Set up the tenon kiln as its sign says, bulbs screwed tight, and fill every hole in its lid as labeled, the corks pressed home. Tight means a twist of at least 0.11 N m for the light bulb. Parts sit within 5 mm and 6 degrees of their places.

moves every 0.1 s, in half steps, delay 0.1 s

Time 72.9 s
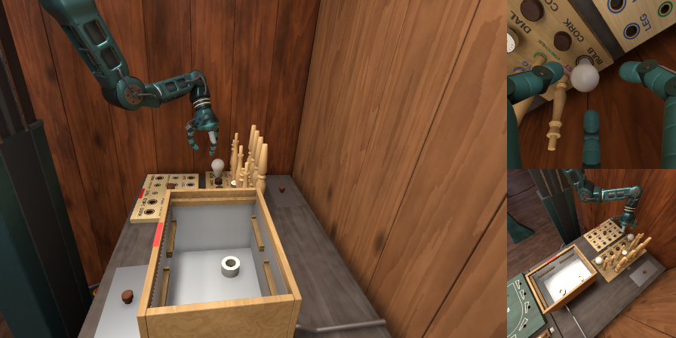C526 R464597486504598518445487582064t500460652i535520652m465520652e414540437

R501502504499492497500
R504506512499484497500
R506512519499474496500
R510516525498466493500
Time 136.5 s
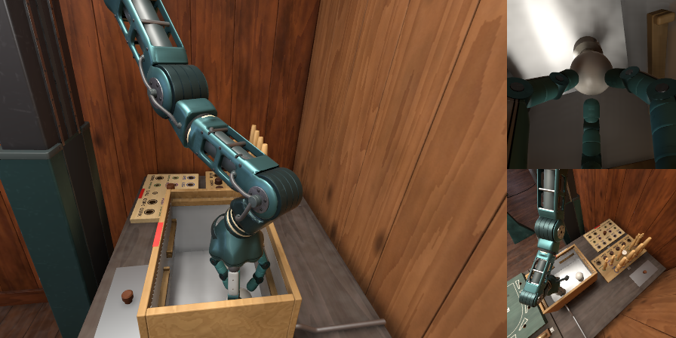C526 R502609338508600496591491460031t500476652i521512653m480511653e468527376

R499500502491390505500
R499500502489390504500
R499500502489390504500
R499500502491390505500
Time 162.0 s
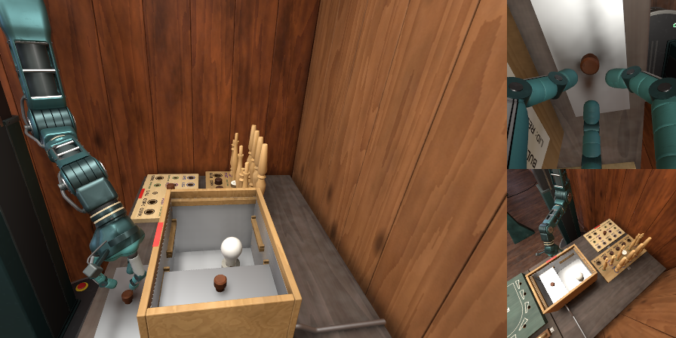C526 R439627354500600500414500550034t500475652i522513652m478513653e379559411

hold
hold
hold
R500510494
R501522487t500503500i498499500m503498500
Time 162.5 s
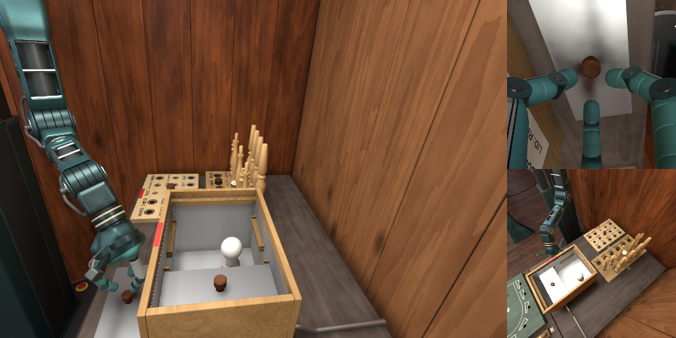C526 R439628354500600500413500550034t500475652i522513652m478513653e379559410

R500530489t500505500i497498500m505497500
R500532494500502500500t500505500i497498500
R499526497t500505500i496498500m505497500
R500514500t500505500i496498500m505497500
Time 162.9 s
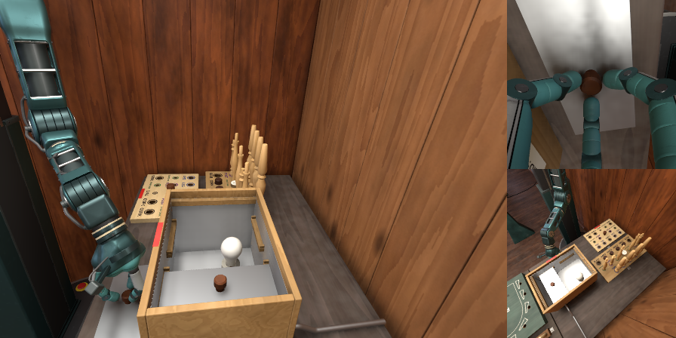C526 R439635352500600500414500551024t500480653i518511652m483510653e381559408

Rt500499500m505497500
R500502500t500501500i499500500m502499499
Rt500507497i492495496m509495495
Rt500515493i485491491m515491490
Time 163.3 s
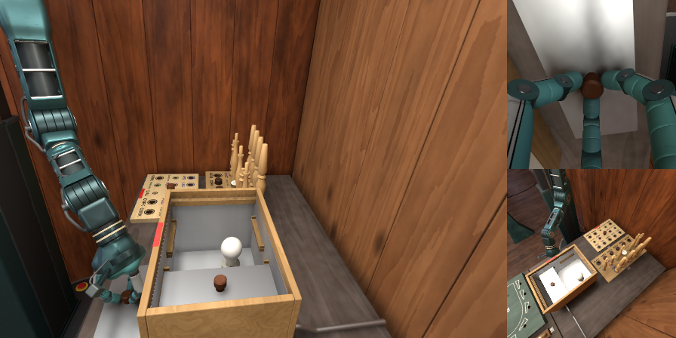C526 R439635352500600500414500551020t500482653i517510652m485508653e381559408

R500498500t500517491i480488488m519489488
R500482500i481489489
R499462502
R496436505498498499500
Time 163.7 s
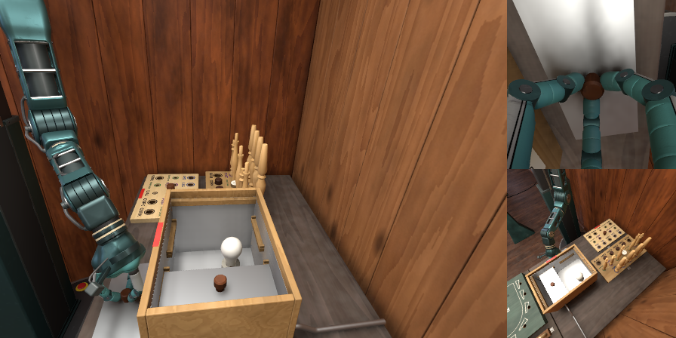C526 R439632352500600500414500551018t500483652i516509652m486508652e380559409

R494412508498494499500
R492390510497494497500
R490378513497492497500
R490374513495492496500
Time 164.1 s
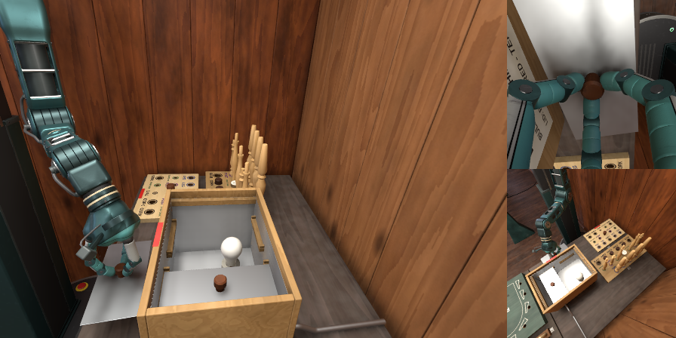C526 R438609355503600497412504547018t500483652i516509652m486508652e377559413

R492376514495490496500
R498384514494486498500
R508398516494480498500
R527424518497468501500
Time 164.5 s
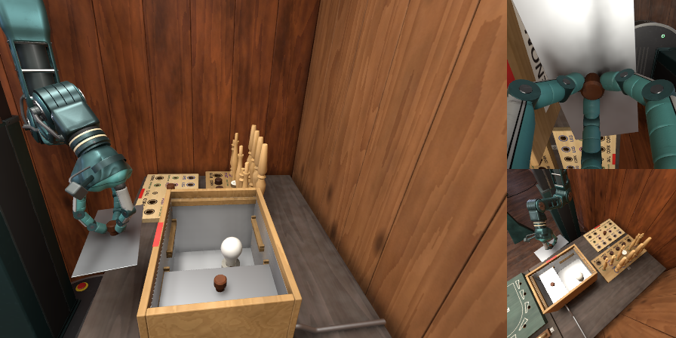C526 R437585358506600493408508537018t500483652i516509652m486508652e378559411

R546450519500458504500i482488489
R565470520502448505500i482488489
R576482525502440505500i482488489
R582488527501436507500i482488488
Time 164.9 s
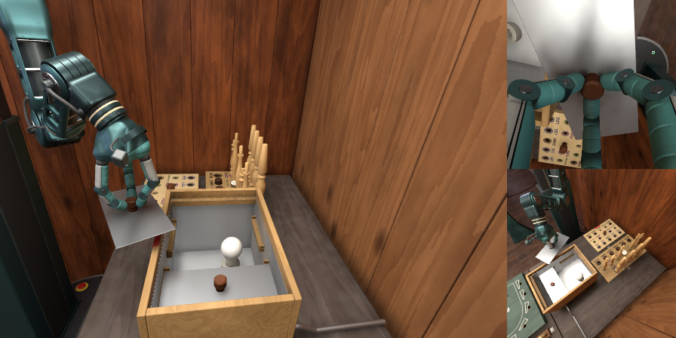C526 R450577363505600495400505500018t500483652i516509652m486508652e389557402

R582490527501434507500i482488488
R584492528502434505500i482488489
R583494525503436503500i482488489
R583494525504436502500i482488489
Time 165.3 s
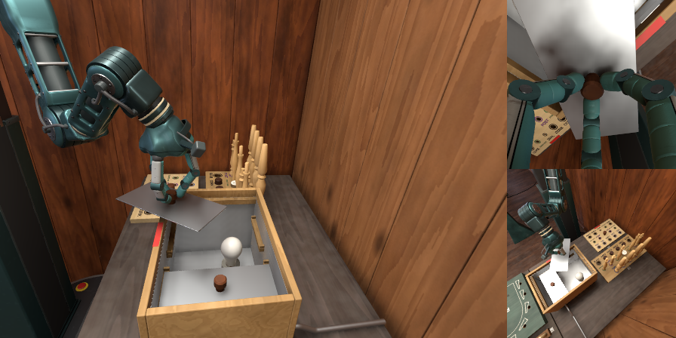C526 R468575369501600497412500453018t500483652i516509651m486508652e405551394

R580496526504436502500i482488489
R572500525504444502500i482488489
R559506520504454502500i482487489
R539516511502468501500i482487489
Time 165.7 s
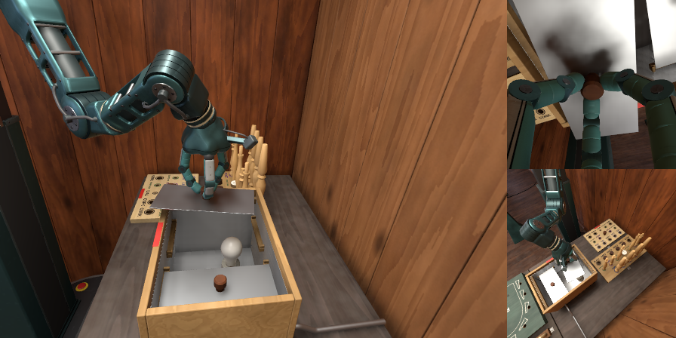C526 R484576374500600500439500420018t500483652i516509651m486508652e420542390

R519522506500482500500i482487489
R507514503i482487489
Ri482487489
Ri482487489m517490490
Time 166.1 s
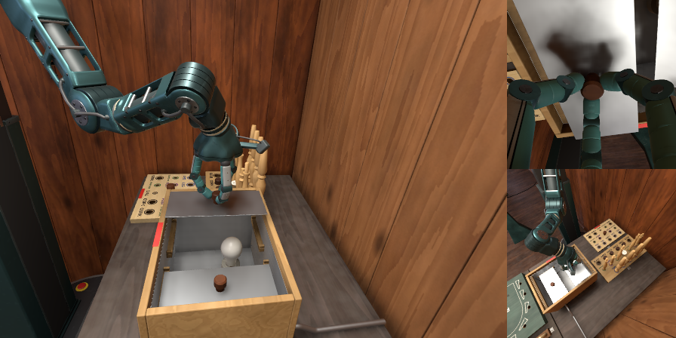C526 R487579375499600500446500416018t500483652i516509651m486508652e422541390

Ri482487489
R498500499i482487489
R498506499501500498500i482487489
R498514499i482487489
R496518498503500499500i483487489
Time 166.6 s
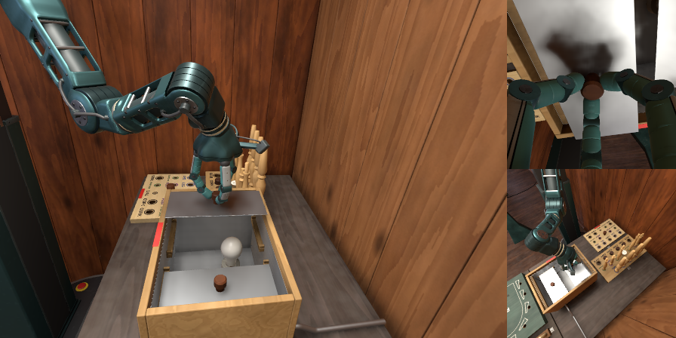C526 R486580375500600500446501416018t500483652i516509651m486508652e421541390

R496520498i483487489
R500526500i483487489
R500536500i483486489
R500544500i483486489
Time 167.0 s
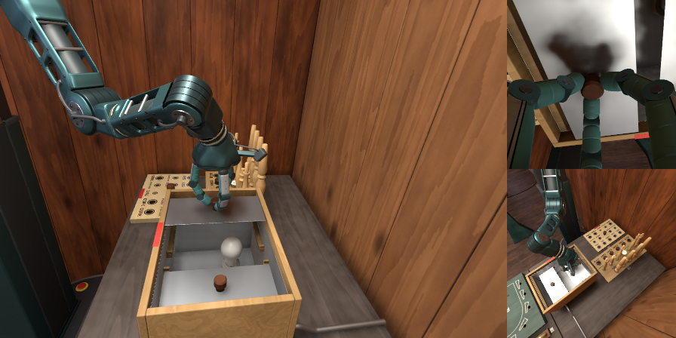C526 R486585374500600502446502416018t500483652i516509651m486508652e420542390

R500546500i483486489
R500544500i483486489
R499538502i483486489
R497522501i483486489
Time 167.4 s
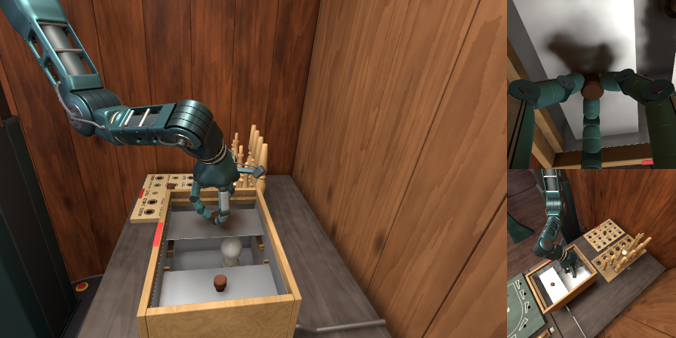C526 R486595374500600502446501416018t500483652i516509651m486508652e419543391

Ri483486489
Ri483486489
Rt501516492i483486489
R500500500t501516492i483486489
R503504499t501516492i483486489
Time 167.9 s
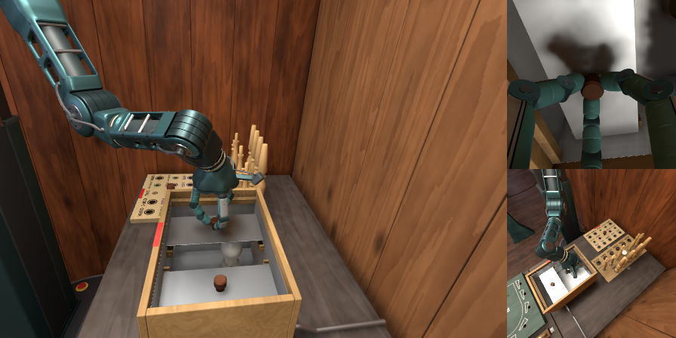C526 R486597374500600501446502416018t500483652i516509651m486508652e418543391

R503510499t501516492i483486489
R503514499t501516492i483486489
R500518500t500512494i487489492m513492493
R500512500t500504498i495496498m505497498
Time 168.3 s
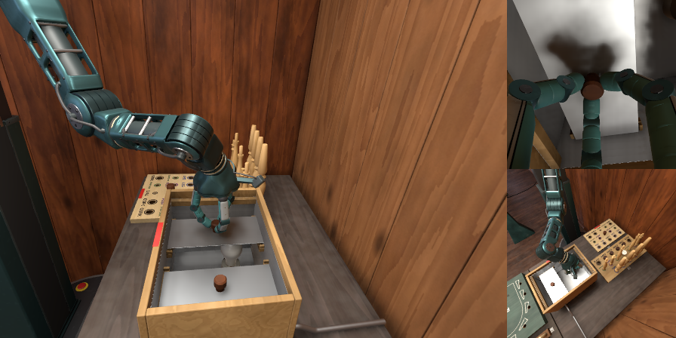C526 R486600374500600502446502416018t500483652i516509651m486508652e419543391

R500506500t500499500i501500500m499500500
Rt500499500
Rt500499500i501501500m499501500
R499502502t500498500i502501500m498501500
Rt500495500i504503500m494503500
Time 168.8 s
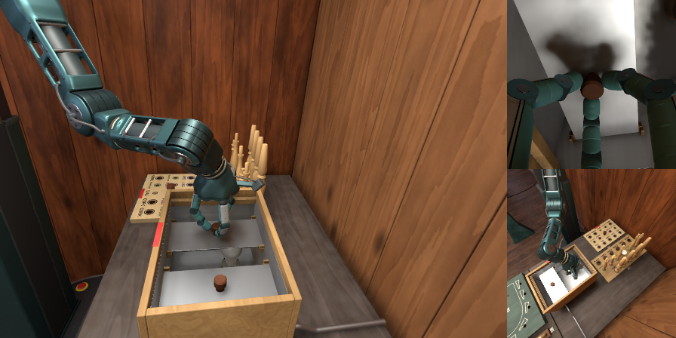C526 R486601374501600501446502416023t500480652i518510652m484509652e419543391

Rt500495500i505503500
Ri503502500
R500494500i500500501m498501500
R500480500
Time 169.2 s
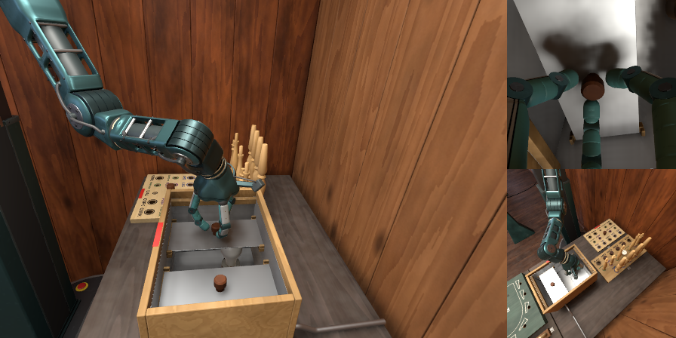C526 R486601374500600501446502416033t500475652i522513652m479512652e419543391

R497464501i499500500
R491448511
R480436527501502498500t500496500i503502500m496502500
R470430546501504498500
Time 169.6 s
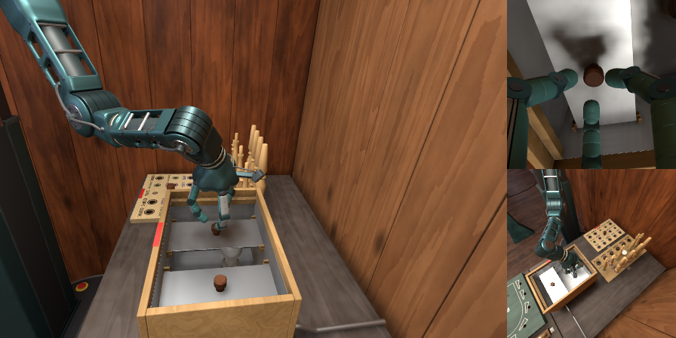C526 R485592376501600501446502416033t500475652i522512652m479512652e417545392

R458436565501506498500
R451454582500506500500
R446476595
R445500603499502502500
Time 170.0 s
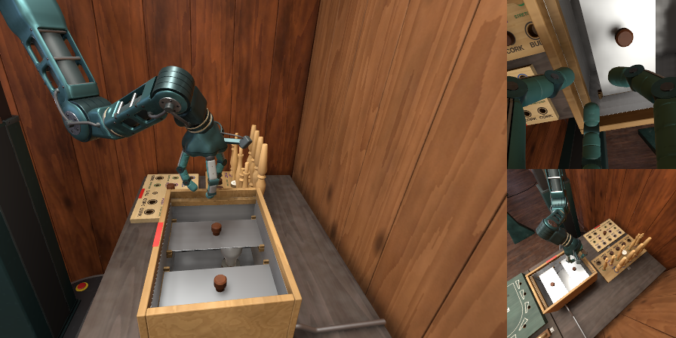C526 R476580391503600501443503418041t500471652i525514653m475514652e408552401

R444518605499504502500
R446534601
R445546598502504501500
R443554596501504503500
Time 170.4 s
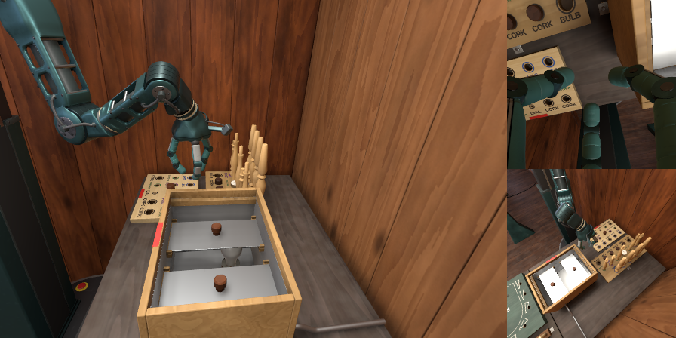C526 R464585413502600500441501419041t500471652i525514653m475514652e392558412

R444556594499504502500
R444558594500504500500
R445556592
R445556592502504501500
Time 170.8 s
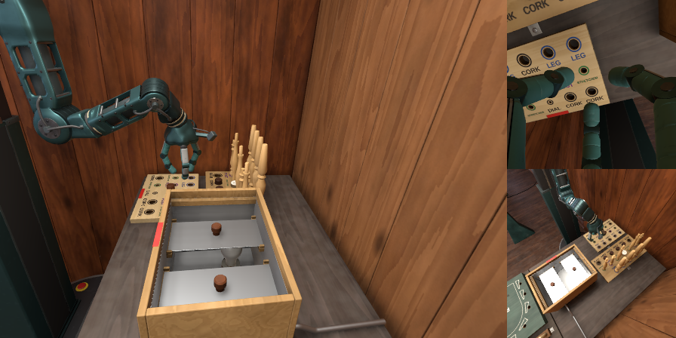C526 R451597434501600500438500421041t500471652i525514653m475514652e375559415

R447558593
R447558593502504501500
R449556587502504501500
R456554575
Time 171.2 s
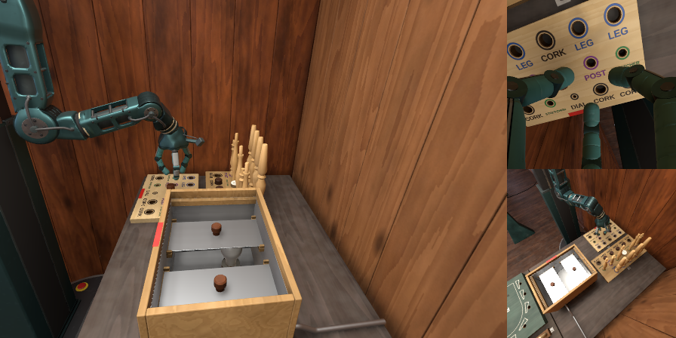C526 R440610454500600499436500423041t500471652i525514653m475514652e369559412

R468550556502502501500
R480542533
R492530514
R498514504
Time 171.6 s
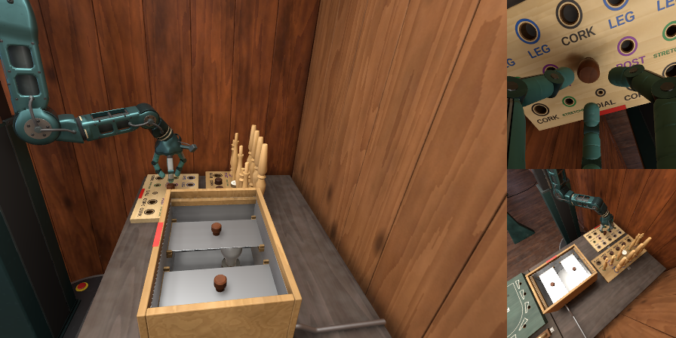C526 R433620464500600500435500424041t500471652i525514653m475514652e370559411

hold
R500500500
hold
R500504500
R500516500
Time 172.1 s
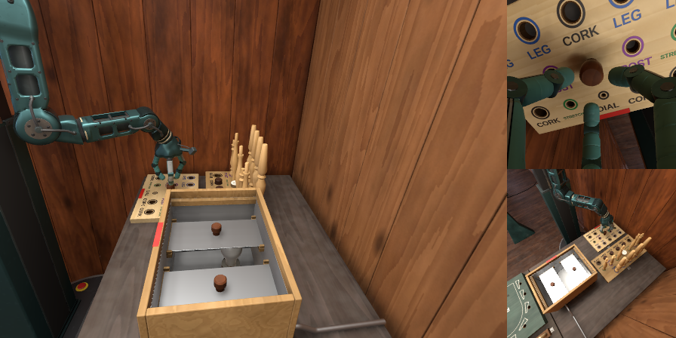C526 R433621465500600500435500424041t500471652i525514653m475514652e370559411

R500530500t500504500i496498500m503498500
R500536500t500505500i495497500m504498500
R500534500t500505500m504498500
R500524500t500505500i495497500m504498500
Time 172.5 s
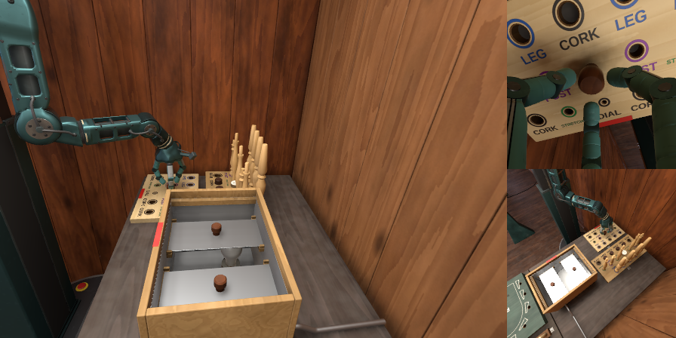C526 R433627465500600500435500424034t500475652i521512653m478513652e370559412

R499512502t500505500i495497500m504498500
Rt500505500i495497500m504498500
R500502500t500501499i497498498m502499499
Rt500511495i484491491m514492493
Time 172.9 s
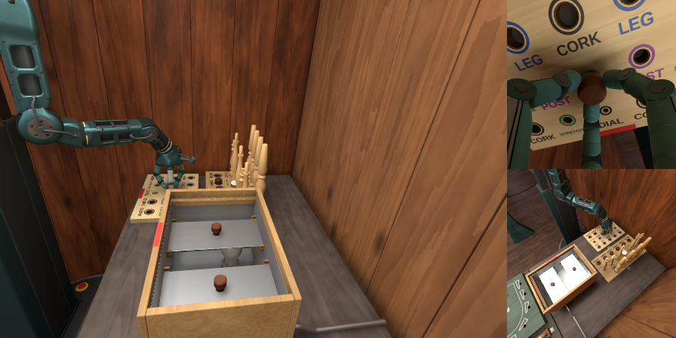C526 R433630465500600500435500424027t500479653i518511654m480511653e371559412

Rt500521489i473485482m526485484
R500496500t500519490i476486485m523487486
R501480498t500518491i477487486m522487487
R505460493t500520490i475486484m524486485
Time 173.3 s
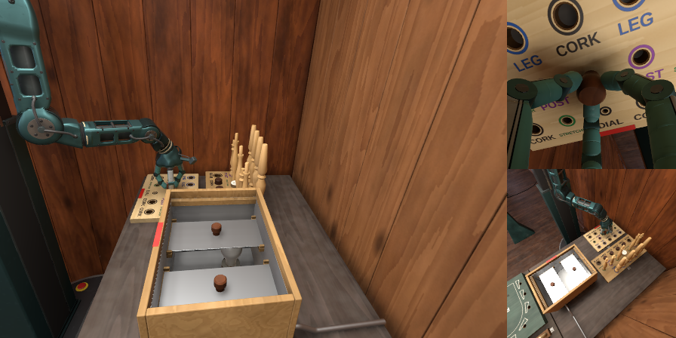C526 R433630465500600500435500424024t500480652i517510652m482511652e370559412

R513438484498500499500t500522488i472484481m527484482
R523416470496500498500t500524486i469482478m530483479
R533404455496498498500t500525486i469482477
R539398447494498500500m530482478
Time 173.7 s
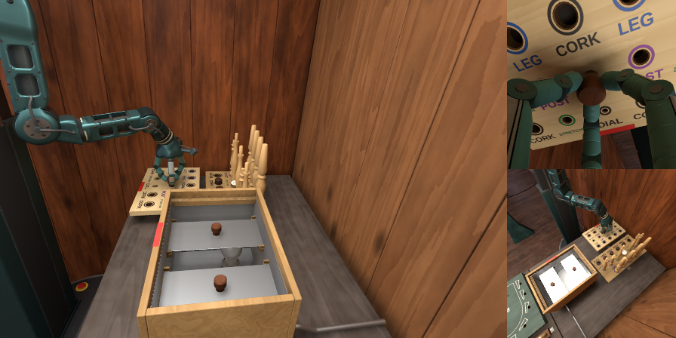C526 R437616460501600499435500424023t500481652i516509652m482511652e369559412

R541398441494498500500
R541398441492498499500
R541400441492498499500
R542402439492498499500
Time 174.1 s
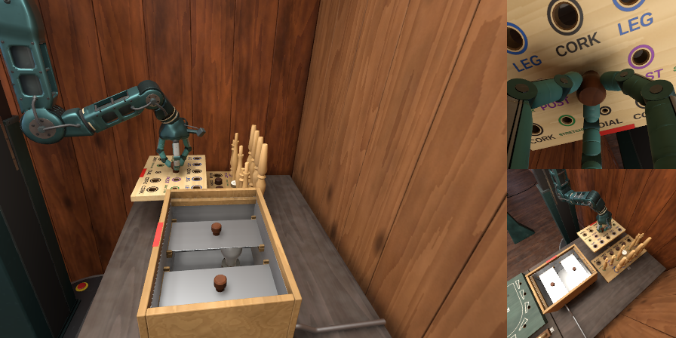C526 R445594447502600494437497423023t500481652i516509652m482511652e377559416

R542410435492498499500
R544422429494498500500
R545444417
R546464404502500501500
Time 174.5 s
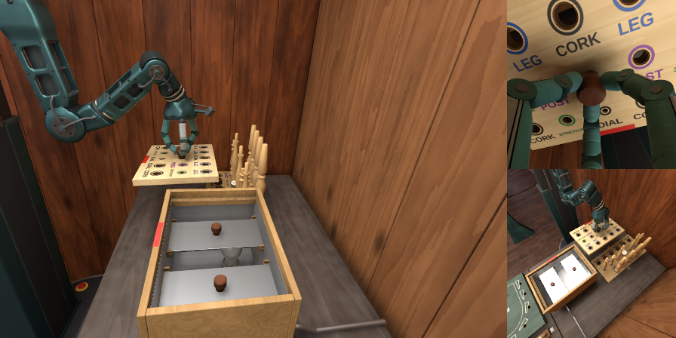C526 R455577432503600490438494422023t500481652i516509652m482511652e391558417

R548476394506500502500
R549482390506498502500
R550486389504498502500
R550486389504500502500
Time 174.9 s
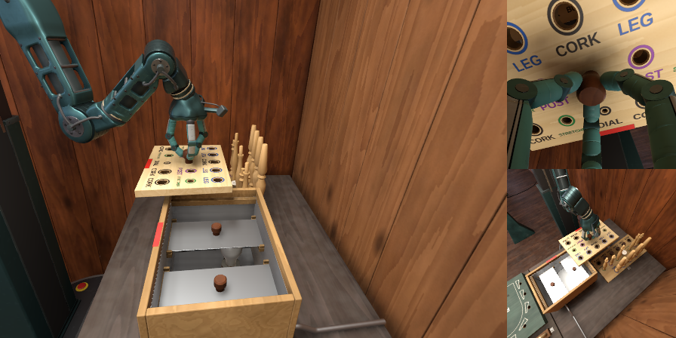C526 R465573409501600494438496421023t500481652i516509652m482511652e404554408

R549486390504500500500
R550488389504500500500
R549488390
R549488390502500501500
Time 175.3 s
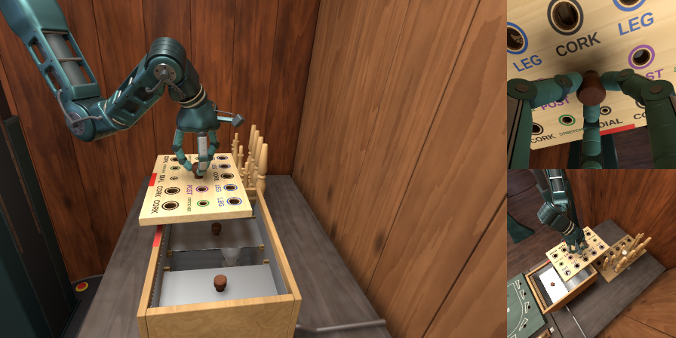C526 R476571385500600498438499421023t500481652i516509652m482511652e416546395

R552490394502502501500
R551492402502506501500
R543498416
R533504436499504497500
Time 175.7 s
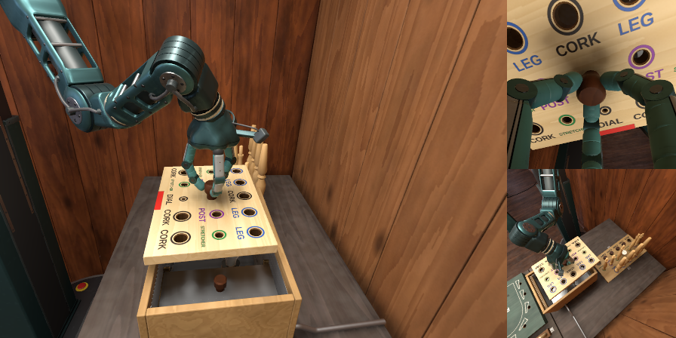C526 R487570363499600501436500423023t500481652i516509652m482511652e425534381

R520512463
R509514484
R503508497
R501498503500500500500
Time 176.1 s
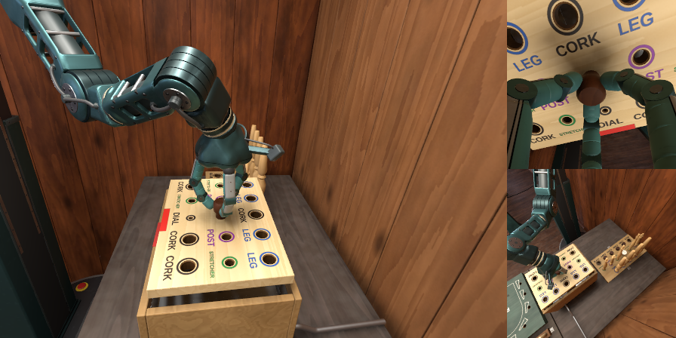C526 R491574355500600501435501424023t500481652i516509652m482511652e427531378

hold
hold
hold
hold
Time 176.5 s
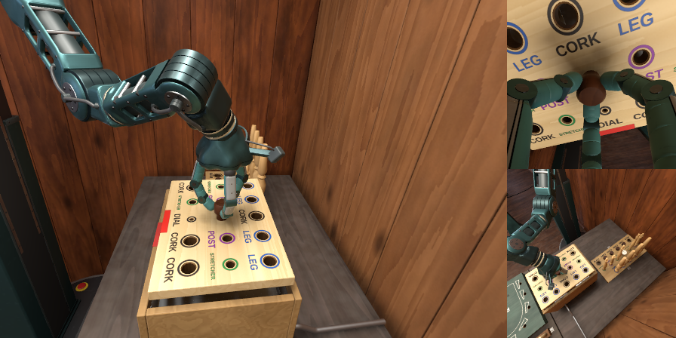C526 R491574355500600501436501424023t500481652i516509652m482511652e427531378

hold
R497494501i470483478m530482478
hold
hold
R500502500499500502500
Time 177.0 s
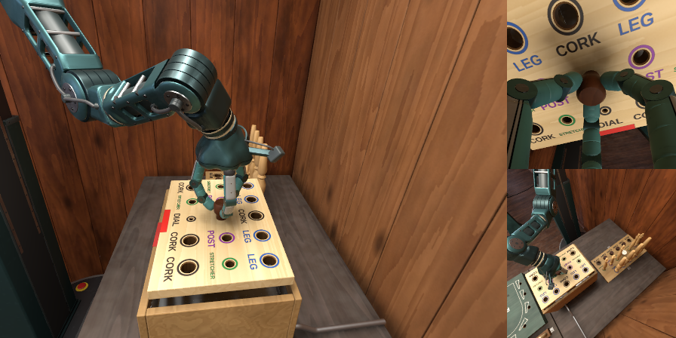C526 R491574355500600501435501424023t500481652i516509652m482511652e427531378

R500508500
R500512500499500502500
R498512499
R498514499
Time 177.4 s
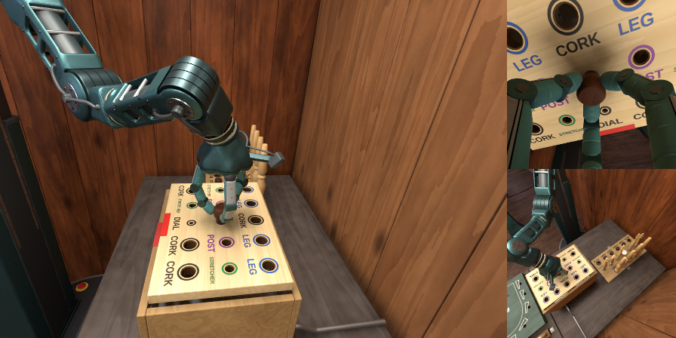C526 R491577355499600500436500424023t500481652i516509652m482511652e427531378

R497518501
R497522501
R499524502t500519490i476487485m524485485
R500516500t500507497i491495496m509495496
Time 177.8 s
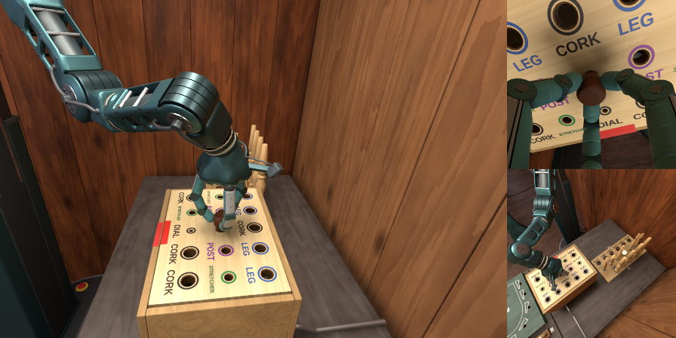C526 R491582355499600500435500424023t500481652i516510652m482511652e427532379

R500504500t500499500i501500500m499500500
R497502501t500499500
Rt500499500i501501500m499501500
Rt500498500i501501500m498501500
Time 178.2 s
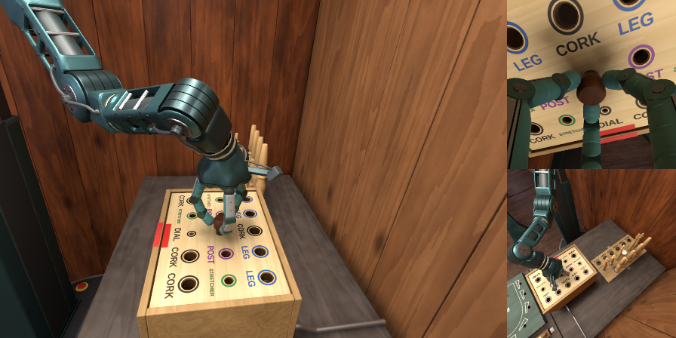C526 R491583355499600500435500424028t500478652i519511653m480512652e426532379

R500502500t500495500i506503500m495503500
Rt500493500i507504500m495503500
Rt500495500i505503500m497502500
R500496500
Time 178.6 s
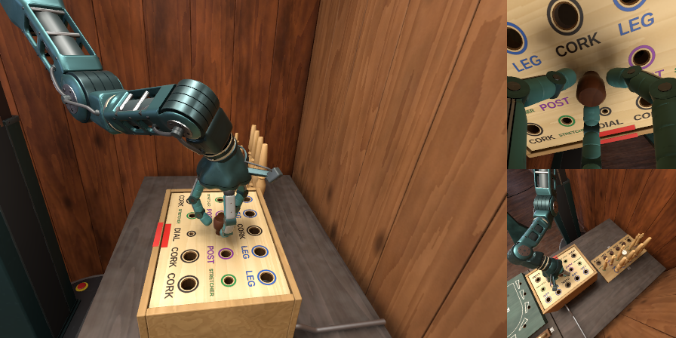C526 R491583355499600500435500424040t500472652i524514653m475514652e427532379

R500482500
R499466502
R498458510500498500500
R496460524500496500500
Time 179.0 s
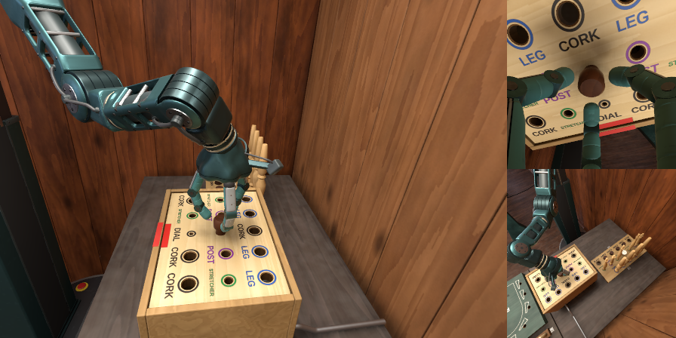C526 R491577356499600500436500423041t500471652i525514653m475514652e427531379

R491470553498492499500
R484484580498486499500
R481502605499482497500
R480516617501480498500
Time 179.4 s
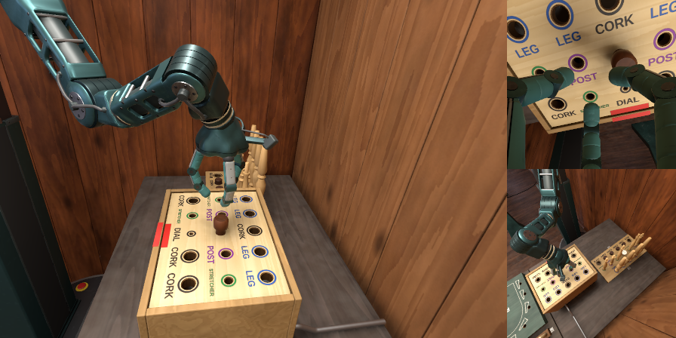C526 R488573372501600499443500418041t500471652i525514653m475514652e424539388

R477524620500480500500
R477526618498480499500
R479530619499480497500
R479532619501480498500
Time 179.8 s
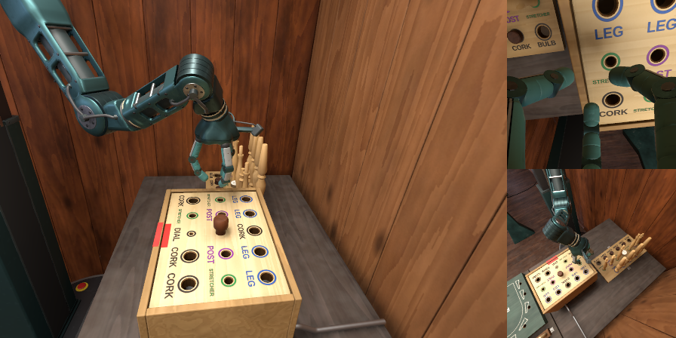C526 R484579398502600498457499410041t500471652i525514653m475514652e417547402

R478538616501480498500
R480546613501480498500
R478550612501480498500
R479552610501480498500
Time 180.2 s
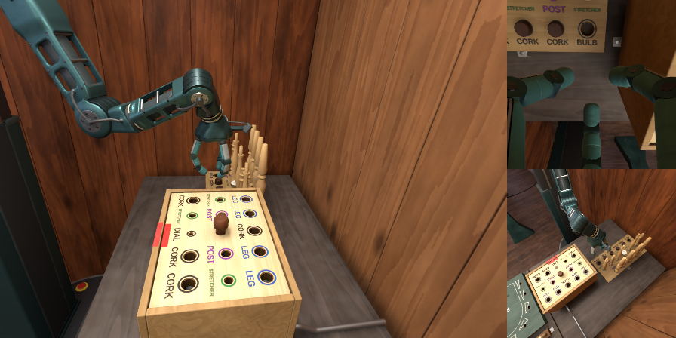C526 R479588423504600498471499404041t500471652i525514653m475514652e409552412

R479554610499480497500
R481554609500480496500
R485558606501482498500
R491566602502486501500
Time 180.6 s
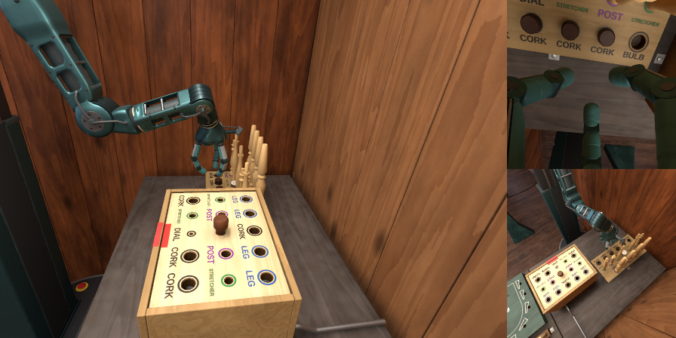C526 R475601447506600497485498401041t500471652i525514653m475514652e405554420

R500578595503492503500
R512586583504496506500
R522584563504498506500
R527576544504498506500t500502500i497498500m502499500
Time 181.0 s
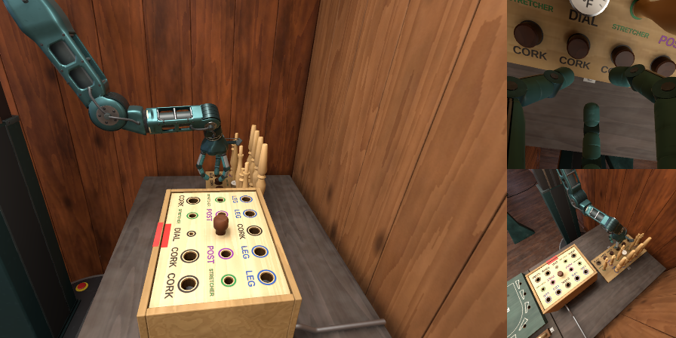C526 R476619465501600499490499401041t500471652i525514653m475514652e412550427

R521560522t500504500i495497500m504498500
R510546506t500504500
R503528499t500504500i495497500m504498500
R501514498t500504500i495497500m504498500
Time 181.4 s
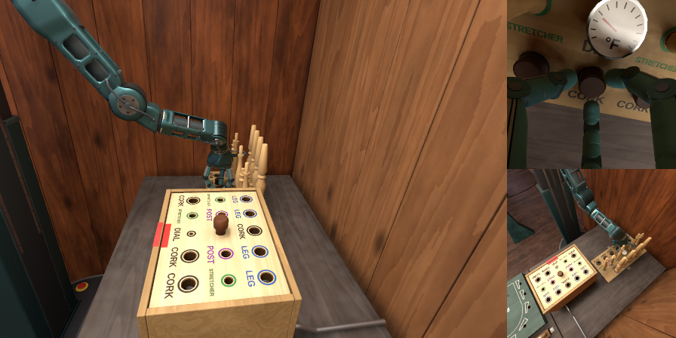C526 R479629468500600500490500400032t500476652i520512653m479512652e420545431

Rt500504500i495497500m504498500
Rt500504500i500500499m504498500
Rt500505498i491495496m508496497
Rt500518491i475486484m523487486
Rt500525485i467481476m531482477
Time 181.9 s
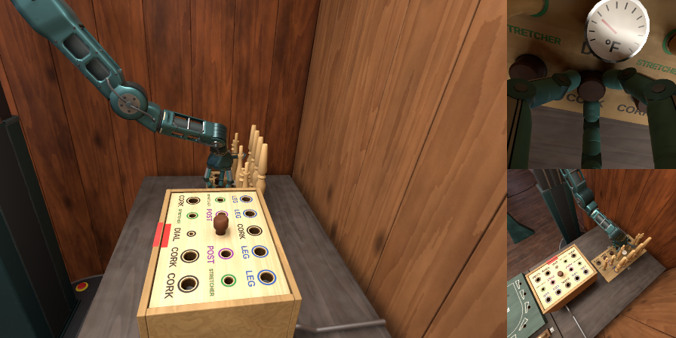C526 R479630468500600500490500400026t500479652i518510652m482511652e420545431

Rt500524486i468482477m530483478
R501500498t500523487m529483479
hold
hold
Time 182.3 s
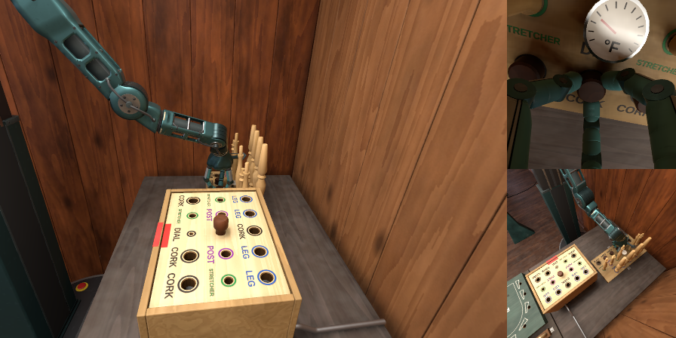C526 R479630468500600500490500400023t500480651i517510652m483510651e420545431

R500484500
R501468498
R492454493
R483446482499502497500
